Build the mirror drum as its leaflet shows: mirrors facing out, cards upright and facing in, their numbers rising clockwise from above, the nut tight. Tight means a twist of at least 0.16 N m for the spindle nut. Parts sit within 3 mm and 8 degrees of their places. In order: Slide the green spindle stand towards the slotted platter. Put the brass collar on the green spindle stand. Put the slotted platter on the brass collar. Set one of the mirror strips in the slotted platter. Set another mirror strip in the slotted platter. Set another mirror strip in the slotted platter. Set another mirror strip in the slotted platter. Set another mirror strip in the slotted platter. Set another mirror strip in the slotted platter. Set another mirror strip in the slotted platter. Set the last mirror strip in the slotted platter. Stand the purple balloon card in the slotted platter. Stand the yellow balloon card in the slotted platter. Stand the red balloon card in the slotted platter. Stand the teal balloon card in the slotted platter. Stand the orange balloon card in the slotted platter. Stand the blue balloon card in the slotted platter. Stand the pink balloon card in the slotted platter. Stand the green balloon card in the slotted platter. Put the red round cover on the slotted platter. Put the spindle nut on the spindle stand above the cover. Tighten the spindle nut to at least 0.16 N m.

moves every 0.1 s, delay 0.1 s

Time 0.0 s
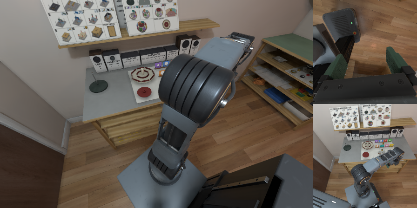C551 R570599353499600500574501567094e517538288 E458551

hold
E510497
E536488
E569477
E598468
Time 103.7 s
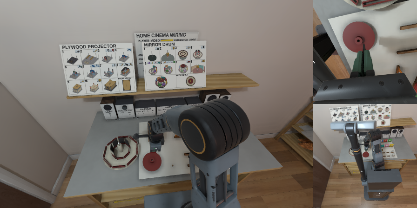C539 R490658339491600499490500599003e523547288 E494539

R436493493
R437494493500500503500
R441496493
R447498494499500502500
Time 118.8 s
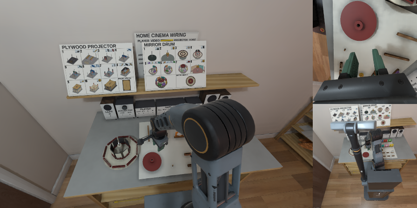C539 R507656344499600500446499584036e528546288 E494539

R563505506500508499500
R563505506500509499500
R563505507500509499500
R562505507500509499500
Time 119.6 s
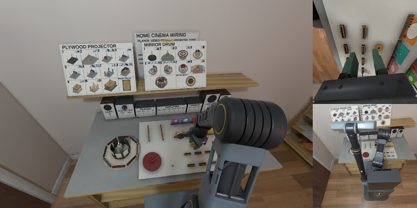C539 R560660349499600500469500595036e545547292 E494539

R564505507500509498500
R563506507500508499500
R559506506500508499500
R554508505500507499500
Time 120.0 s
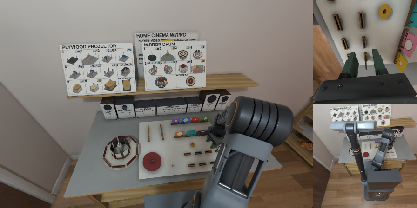C539 R586662351499600500482500598036e557552298 E494539

R543510505500506499500
R527512504500504499500
R513510502
R505505501
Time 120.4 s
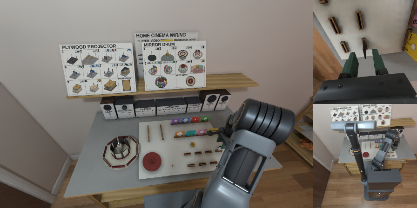C539 R602667353499600500489500599036e566557302 E494539

hold
hold
hold
R500505500500500500482
R500510499
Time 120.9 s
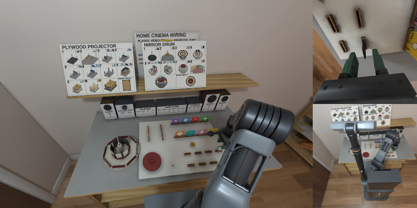C539 R602667353500600500489500599036e567558303 E494539

R500515499
R500517499
R500516499
R500511499
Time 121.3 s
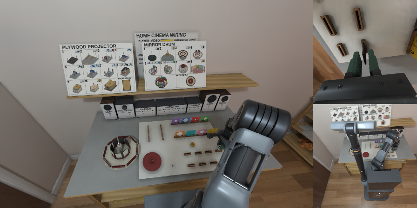C539 R602674352500600500489500599018e569562306 E494539

R500506500
R500502500
hold
R500499500500500500482
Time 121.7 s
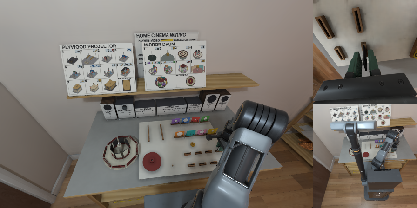C539 R602676352500600500489500599018e570562307 E494539

hold
hold
hold
hold
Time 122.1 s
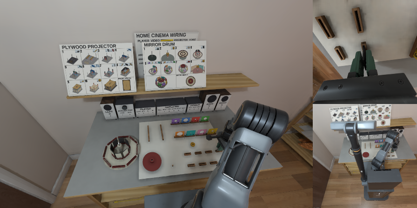C539 R602676352500600500489500599004e570562307 E494539

hold
hold
hold
R500493500
R499486500
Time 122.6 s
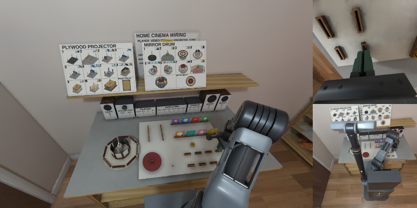C539 R602676352500600500489500599003e570562307 E494539

R497483500500497500500
R493485500500492500500
R480486499500488500500
R464488498500484500500
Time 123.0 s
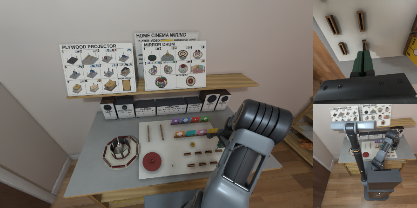C539 R598669352500600500479500598003e565557303 E494539

R449491498500482500500
R441493498500482500500
R439493498500482501500
R438493498500482501500
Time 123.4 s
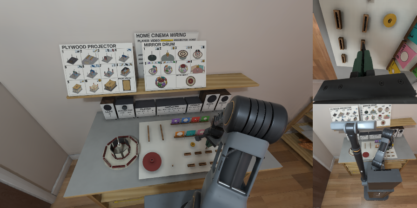C539 R578665351501600500457500590003e556553300 E494539

R437494498500482501500
R437494498500482501500
R438494498500482501500
R438494498500482501500
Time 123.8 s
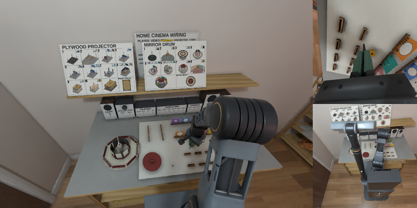C539 R551663350500600500434500575003e545549295 E494539

R437494498499482500500
R436493498499482500500
R437493498500482501500
R437494498500482502500
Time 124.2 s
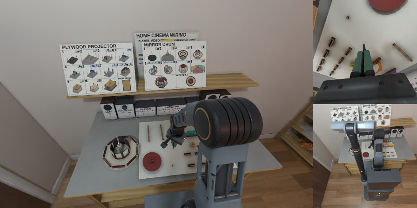C539 R525660349501600500416501555003e535547293 E494539

R437494498500482501500
R437494498500482501500
R437493498500482501500
R437493498500482501500
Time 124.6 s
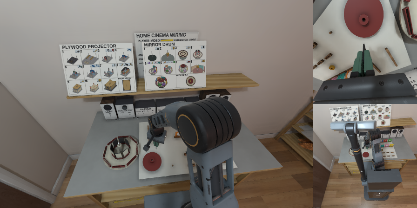C539 R498657348500600500405500531003e526548292 E494539

R437494499500482500500
R438494499500482500500
R444496498499484501500
R453499498499487501500
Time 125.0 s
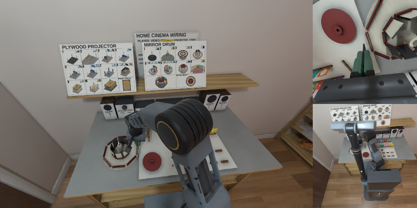C539 R469654347501600500400501502003e513553295 E494539

R467505500500491501500
R480509501500494501500
R492507500
hold
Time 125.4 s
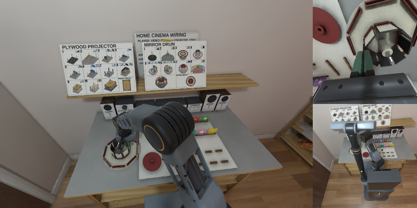C539 R459657347500600500400500492003e507557297 E494539

R500500500
hold
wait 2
R500503501
R500506502
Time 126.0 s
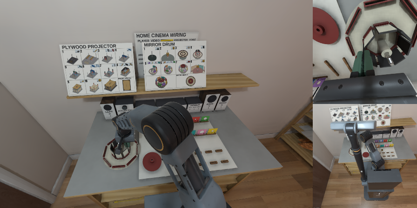C539 R459657347500600500400500492003e507557297 E494539

R500507502
R500506501501501500500
R500506500504501500500
R500505499506500500500
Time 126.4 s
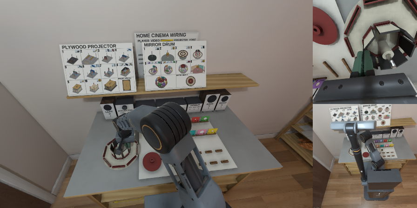C539 R459659348500600500400500493003e506558298 E494539

R500503499
R500502500502500500500
R500504500
R500504499
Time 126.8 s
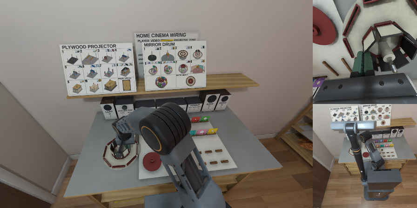C539 R459661347500600506400500493003e506558297 E494539

R500503499
R500502499499500500500
R500502499497500500500
R500503501496500500500
